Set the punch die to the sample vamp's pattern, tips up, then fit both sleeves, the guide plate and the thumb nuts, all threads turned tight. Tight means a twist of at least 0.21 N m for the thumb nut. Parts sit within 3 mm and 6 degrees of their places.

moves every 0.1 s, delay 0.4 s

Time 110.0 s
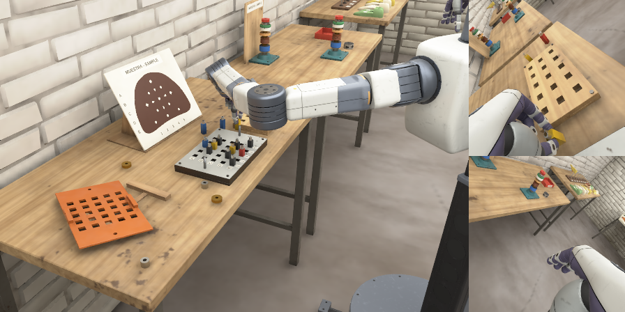C529 R695603666500600500503500600096t515488623i521606624m504606625r487607622l472604602e767594636 L505668611499600499456499410001t515465624i516440625m506456569r491460561l480460555e521617515

L480500440
L483503446m500499498r499499499l500499499
L485506454
L487509462
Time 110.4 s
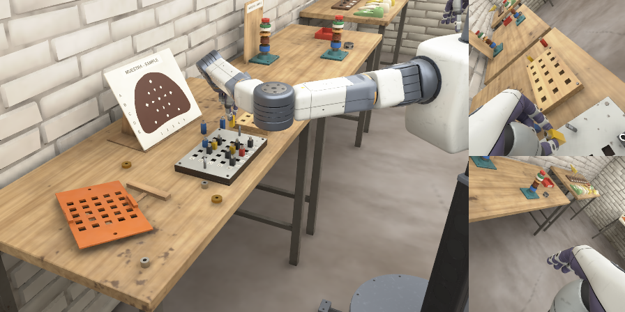C529 R695602665500600500503500600096t515488623i521606624m504606625r487607622l472604602e767594636 L499659592500600500456500410001t515465624i516440625m506456566r490460558l479460553e524611502

L490513473r500499499l500499499
L495516485
L498515494
hold
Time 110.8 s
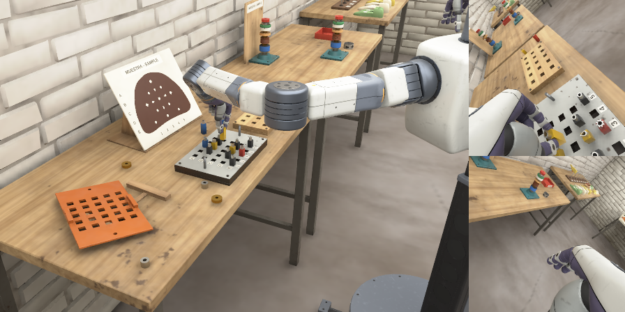C529 R695602665500600500503500600096t515488623i521606624m504606625r487607622l472604602e767594636 L492660571500600500456500410002t515465624i516440625m507455564r490459557l479459552e530605489

hold
hold
L500501500
L500503500501500500500
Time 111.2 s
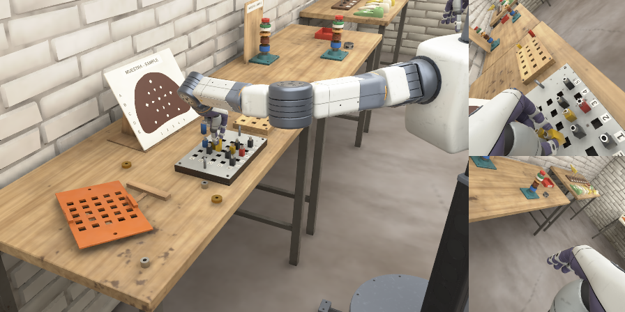C529 R695602665500600500503500600096t515488623i521606624m504606625r487607622l472604602e767594636 L490665563500600500456500410002t515465624i516440625m507455563r490458556l478458551e531603487

L500505500
L500505500
L500505500
L500506500
L501508500
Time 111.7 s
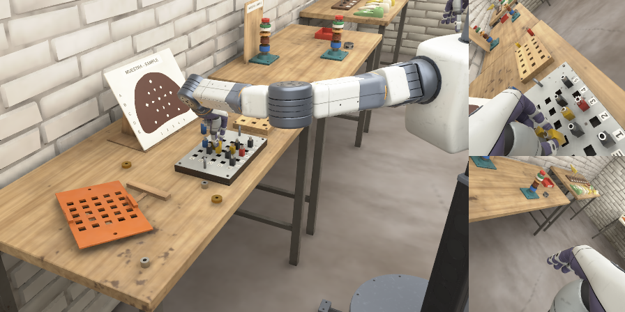C529 R695602666500600500503500600096t515488623i521606624m504606625r487607622l472604602e767594636 L490666563500600500456500410002t515465624i516440625m507455563r490458556l478458551e531603487

L501509500
L500509500
L500507500
L500505500
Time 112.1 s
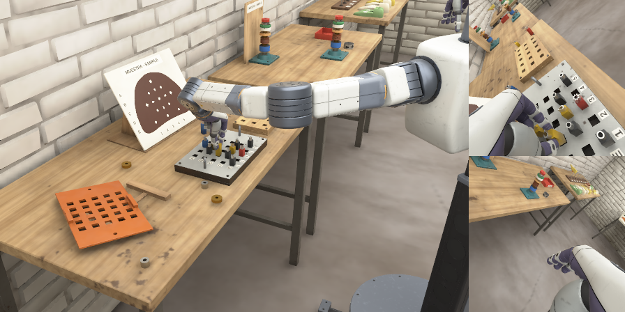C529 R695602666500600500503500600096t515488623i521606624m504606625r487607622l472604602e767594636 L489668563500600500456500410002t515465624i516440625m507455563r490458556l478458551e531603487

hold
hold
hold
L500499500t501495499i501505499
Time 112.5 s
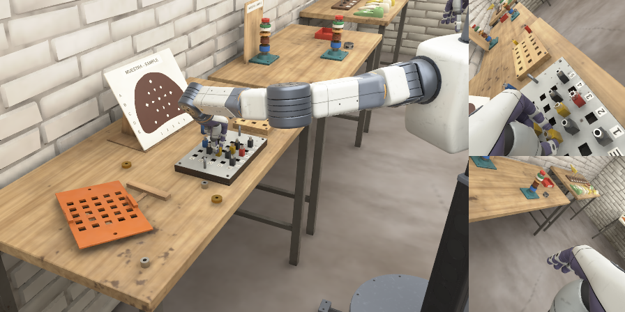C529 R695602666500600500503500600096t515488623i521606624m504606625r487607622l472604602e767594636 L490672563500600501456501410002t515465624i516440625m507455563r490458556l478458551e531604487

Lt501500500i500501500
Lt500502500i500498500
L500499500t500504500i500496500
Lt500506500i500494500m500500502r500501502l500501501
Lt500506500i499495500m500501505r500503503l500502505
Lt500504500m500501504r500501506l500501504
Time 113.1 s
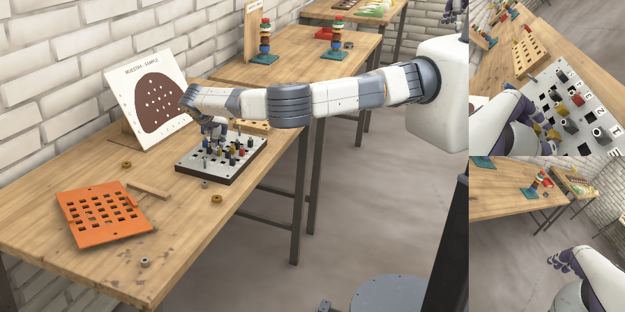C529 R695602666500600500503500600096t515488623i521606624m504606625r487607622l472604602e767594636 L490672563500600500456500410003t515466624i516440625m507455563r490458556l478458551e531604487

Lm500501507l501502504
L500493500r500500504l501501504
L500481500m500500505r500500502l501501504
L499467503500498500500r500500502
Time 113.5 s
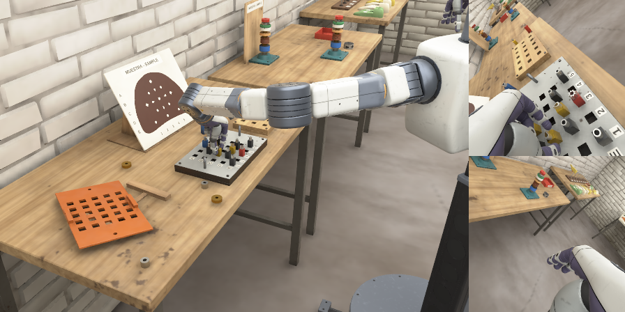C529 R695602666500600500503500600096t515488623i521606624m504606625r487607622l472604602e767594636 L490672563500600500456500410012t515472624i515434625m507456566r490460558l478460553e531604487

L498456509500495500500m500500502r500500502
L494458524500487500500r500500502l500500501
L488471543500476500500r500500502
L484487557500468500500
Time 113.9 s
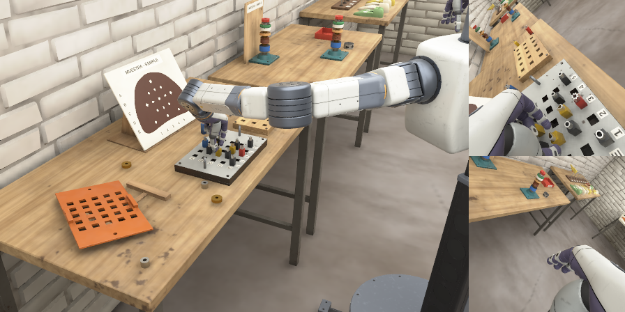C529 R695602666500600500503500600096t515488623i521606624m504606625r487607622l472604602e767594636 L489668563500600500456500410013t515473624i515433625m507457572r490460563l479461558e531603487

L484496559500464500500
L485499557500462500500
L486501554501462500500
L486505553501463501500e488514535
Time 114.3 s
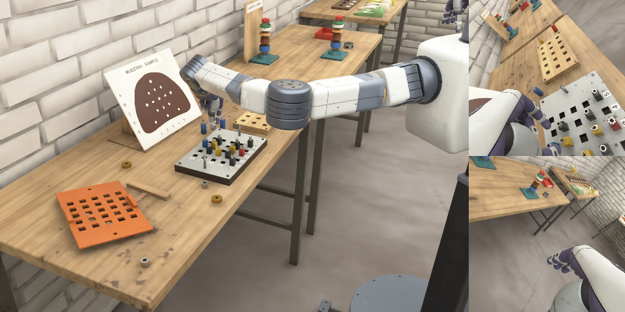C529 R695602665500600500503500600096t515488623i521606624m504606625r487607622l472604602e767594636 L486654574500600500476500403013t515473624i515433625m507457574r490460566l479461559e530604489

L486511551500465501500e489513539
L488518544500470501500
L490525533500477501500
L494527520500484501500
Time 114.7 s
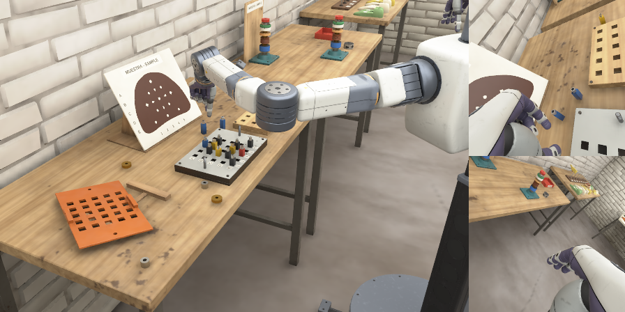C529 R695602665500600500503500600096t515488623i521606624m504606625r487607622l472604602e767594636 L480654596501600500525500403013t515473624i515433625m507457574r490460566l479461559e525610499

L497525509500490501500
L499518503500494500500
L500510501
hold
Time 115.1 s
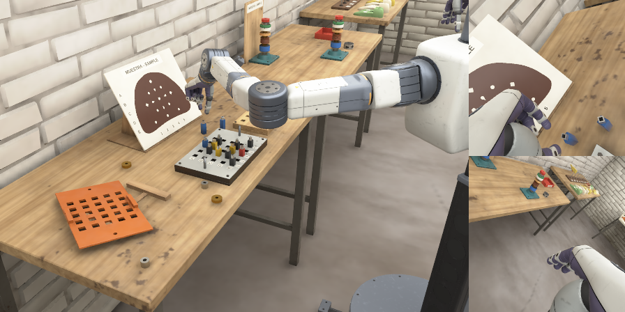C529 R695603666500600500503500600096t515488623i521606624m504606625r487607622l472604602e767594636 L476661611500600500558500419013t515473624i515433625m507457574r490460566l479461559e522615514

hold
hold
L500507499500501501500
L500514498
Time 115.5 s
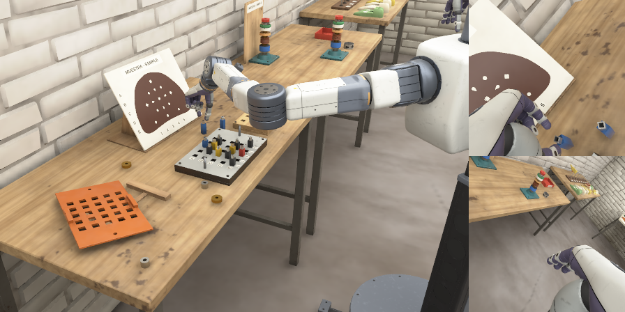C529 R695602666500600500503500600096t515488623i521606624m504606625r487607622l472604602e767594636 L476667613501600500564500423013t515473624i515433625m507457574r490460566l479461559e521617517

L500518498
L500515500
L500511500
L501507500
L500503500
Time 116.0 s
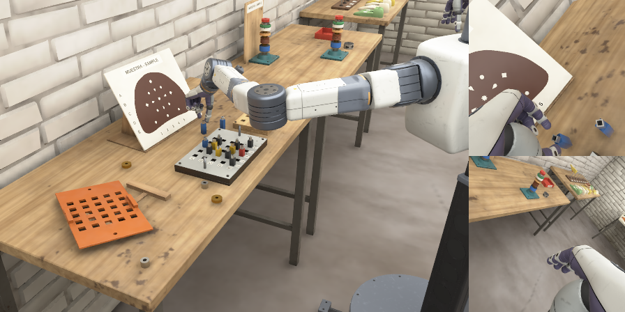C529 R695602666500600500503500600096t515488623i521606624m504606625r487607622l472604602e767594636 L476669612500600500564500423013t515473624i515433625m507457574r490460566l479461559e521618516

hold
hold
hold
Lt500495500i500505500
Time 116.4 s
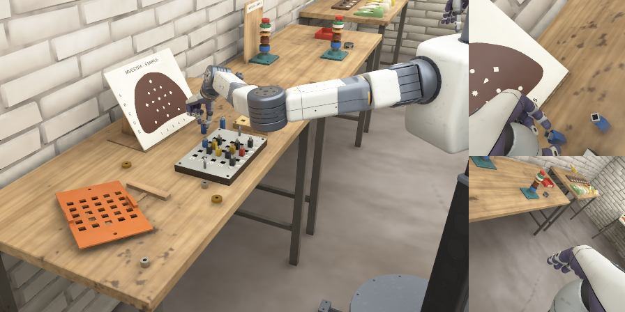C529 R695602666500600500503500600096t515488623i521606624m504606625r487607622l472604602e767594636 L476674612500600500563500423013t515473624i515433625m507457574r490460566l479461559e522619516

hold
Lt500495500i501505500
Lt500496500i501505500
Lt500496500i501505500
Lt500496500i500505500
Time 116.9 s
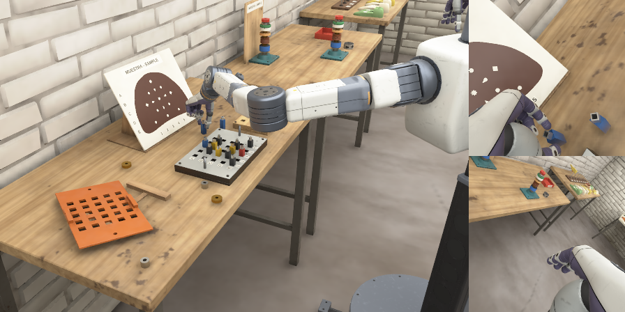C529 R695602666500600500503500600096t515488623i521606624m504606625r487607622l472604602e767594636 L476674612500600500563500423010t515471624i515435625m507457574r490460566l479461559e522619516

Lt500498499i500502499
Lt501494498i501506498m500500499r500500498l500499499
Lt501491497i502509497m500500497r500500497l501500497
hold
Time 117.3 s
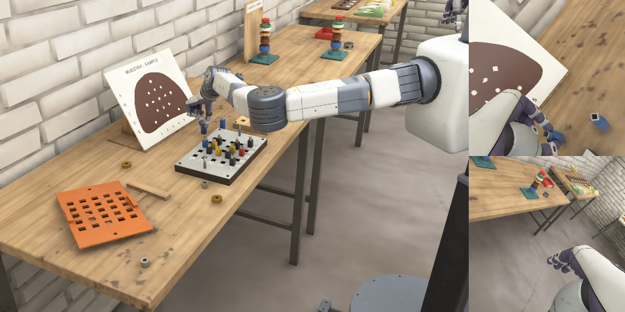C529 R695602666500600500503500600096t515488623i521606624m504606625r487607622l472604602e767594636 L476674612500600500563500423003t515467625i516440626m507457574r490460566l479461559e522619516

L500493500t501491497i501509497m500500497r500500497l501499497
L500481499m500500497r500500497l501499497
L501465495500498500500m500500497
L503452487500495500500m500500497r500500497l500500498
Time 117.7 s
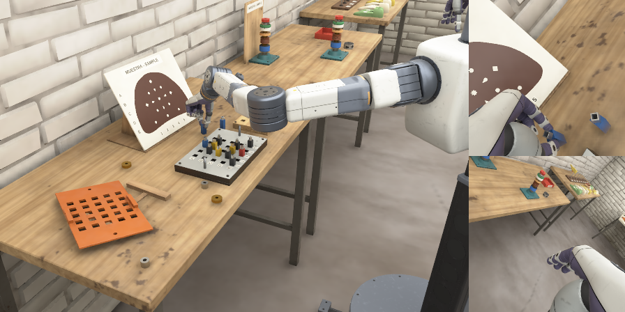C529 R695602666500600500503500600096t515488623i521606624m504606625r487607622l472604602e767594636 L476674612500600500563500423002t515466624i516441625m507457572r490460564l479461558e522619516

L506451471500492500500
L508458453500489500500m500500497r500499497l500500498
L510474439500487500500
L512486432500486499500
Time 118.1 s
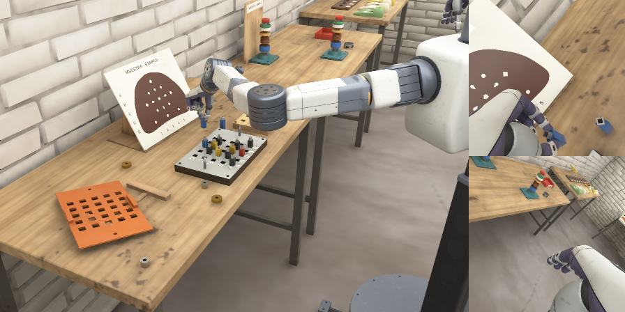C529 R695603666500600500503500600096t515488623i521606624m504606625r487607622l472604602e767594636 L476666611500600500565500424002t515466624i516442625m507456569r490460561l479460555e521617516

L513497431500486499500m500499497r499499498l500499499
L513502431500487499500e531476444
L511507437500488499500
L510513444500490499500
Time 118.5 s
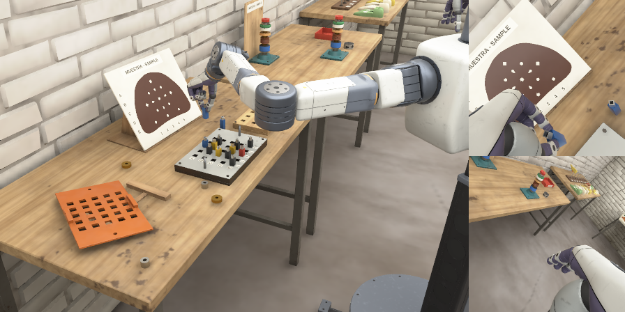C529 R695602666500600500503500600096t515488623i521606624m504606625r487607622l472604602e767594636 L479652593499600500575501434002t515466624i516442625m507456566r491459558l479460553e525610501

L508521456499492500500r500498499l500499499
L505527469499494500500
L503528483
L501525492500498499500
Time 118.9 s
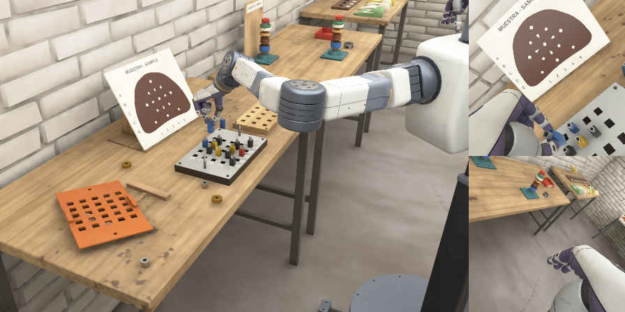C529 R695602665500600500503500600096t515488623i521606624m504606625r487607622l472604602e767594636 L484653567500600501586501448002t515466624i516442625m507455563r490458556l478459552e536601479

L500518498
hold
L500502500
hold
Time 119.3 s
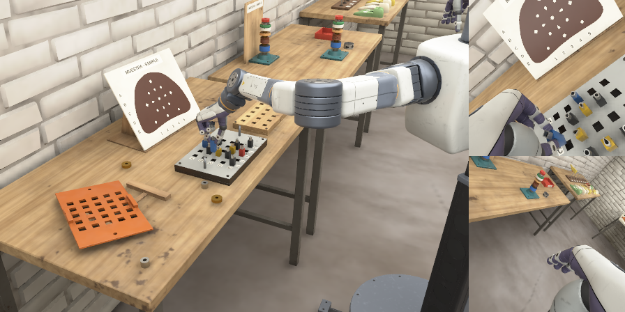C529 R695602666500600500503500600096t515488623i521606624m504606625r487607622l472604602e767594636 L486662556500600500589500454002t515466624i516442625m507455563r490457556l478458551e543596472

hold
L500502500500499502500
L500504500501499503500
L501505500501499503500
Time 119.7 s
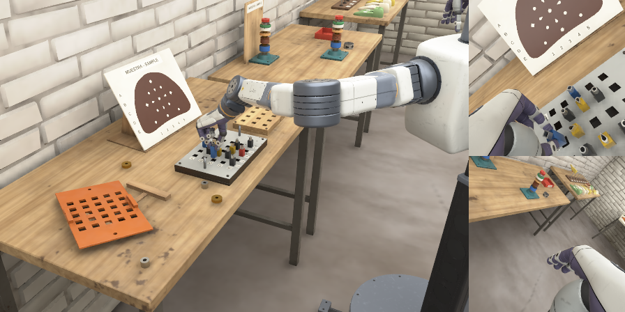C529 R695602666500600500503500600096t515488623i521606624m504606625r487607622l472604602e767594636 L486666556500600500589500455002t515466624i516442625m507455563r490457556l478458551e543596472

L501505500
L500505500
L500506500
L500507500
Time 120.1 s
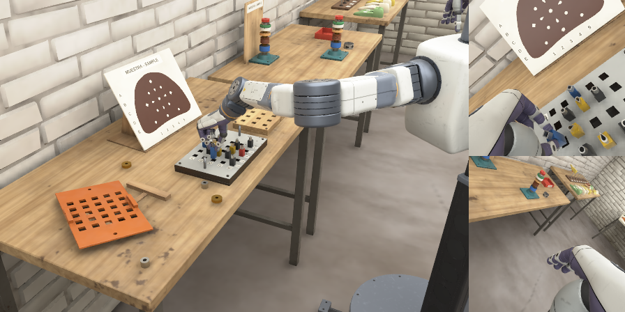C529 R695602666500600500503500600096t515488623i521606624m504606625r487607622l472604602e767594636 L486667556498600501590502456002t515466624i516442625m507455563r490457556l478458551e543596472

L500508500
L500509500
L500508500
L500505500
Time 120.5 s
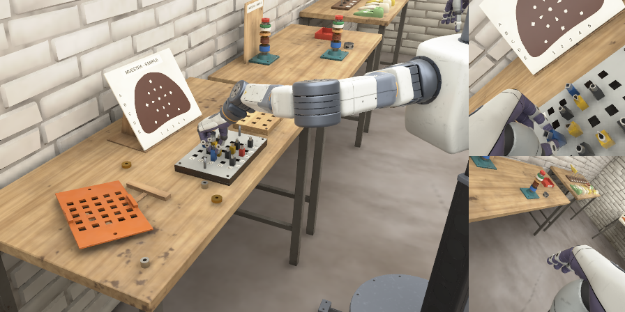C529 R695602666500600500503500600096t515488623i521606624m504606625r487607622l472604602e767594636 L486669556497600501590503456002t515466624i516442625m507455563r490457556l478458551e543596472

L500502500
hold
hold
hold
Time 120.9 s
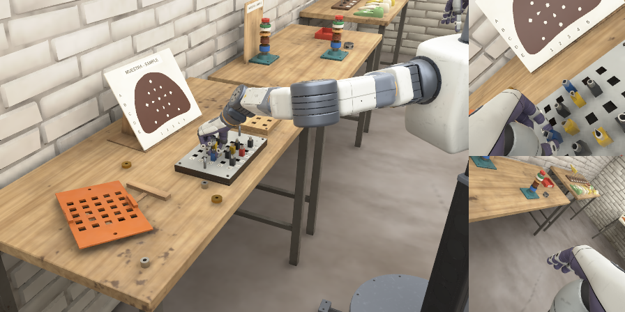C529 R695602666500600500503500600096t515488623i521606624m504606625r487607622l472604602e767594636 L486672556497600501590503456002t515466624i516442625m507455563r490457556l478458551e542597473

hold
L500501500
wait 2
Lt500496499i501505499
L500500500t500501500i500501500
Lt500502500i500498500
Lt500504500i499496500
Lt500506500i499493500m500500502r500501502l500501501
Lt500505500m500503504r500504504l501503503
Lt500503500m499501507r500501505l500501504
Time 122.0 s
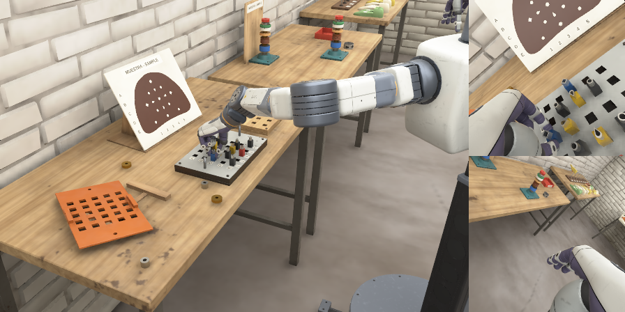C529 R695602666500600500503500600096t515488623i521606624m504606625r487607622l472604602e767594636 L486672556497600501590503456003t515466624i516441626m507455563r490457556l478458551e542597473

Lm499500504r500501503l500501503
L501493501500499500500m500500503r500499505l501500506
L501481501500497500500m500500502
L507471511500491499500
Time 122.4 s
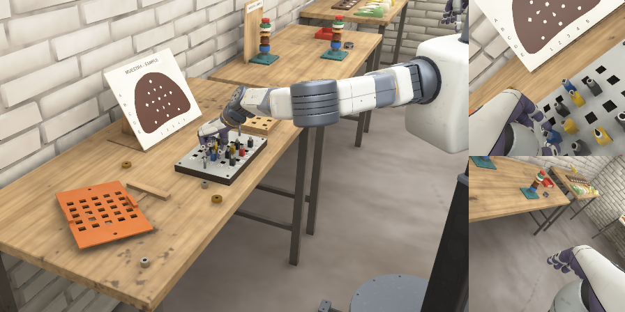C529 R695602666500600500503500600096t515488623i521606624m504606625r487607622l472604602e767594636 L486672556497600501590503456011t515472624i515435626m507456565r490458557l478459552e542597473

L517469527500484499500m500500502r500500502
L528476545500478499500m500500502
L534486556500476499500m500500502r500501501
L536494561500477499500m500500502r500501501
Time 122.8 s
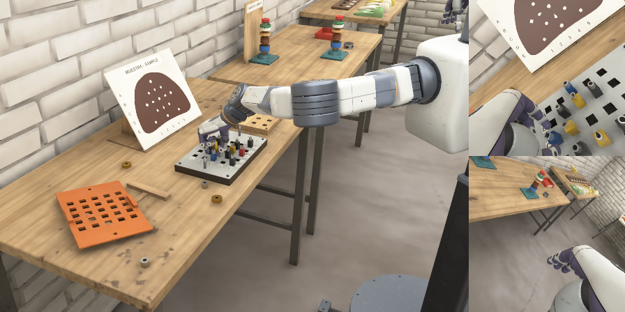C529 R695602666500600500503500600096t515488623i521606624m504606625r487607622l472604602e767594636 L486670556497600501590503458013t515473624i515433626m507457570r490459563l479461558e542596473

L538498562499479499500
L539500563499481499500m500499502e470534585
L540500563499483500500e479528588
L539500563500486500500e489522587
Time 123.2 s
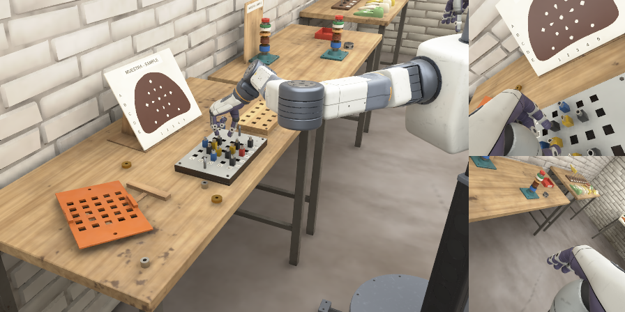C529 R695602665500600500503500600096t515488623i521606624m504606625r487607622l472604602e767594636 L495660570498600501598502482013t515473624i515433626m507457572r490459565l479460559e534602483

L539500562500488500500e498516586
L539501561500490499500e504502581
L539501561500491499500e510487579
L539500561500493500500e516474577
